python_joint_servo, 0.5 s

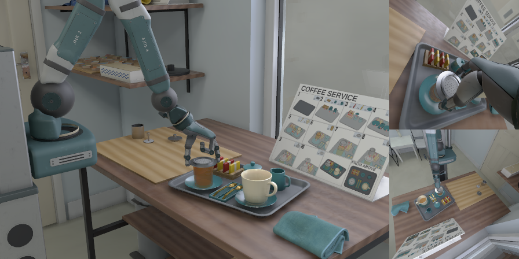R joints 21 23 140 -20 -2, 456 -138 90, 0 -2 -100, 94 -34 1, 55, tips 15 -1 124, 15 95 125, 6 45 63. Torso joints 623. Base. Camera -287 -1201 586, 53 79 -29, 83 -56 -2
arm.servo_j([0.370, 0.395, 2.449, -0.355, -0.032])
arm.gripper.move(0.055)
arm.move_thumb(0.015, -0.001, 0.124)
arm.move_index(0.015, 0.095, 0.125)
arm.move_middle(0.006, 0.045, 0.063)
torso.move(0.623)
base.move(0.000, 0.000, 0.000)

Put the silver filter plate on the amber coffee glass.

arm.gripper.move(0.063)
arm.move_thumb(0.015, -0.008, 0.124)
arm.move_index(0.015, 0.101, 0.125)
arm.move_middle(0.006, 0.045, 0.064)
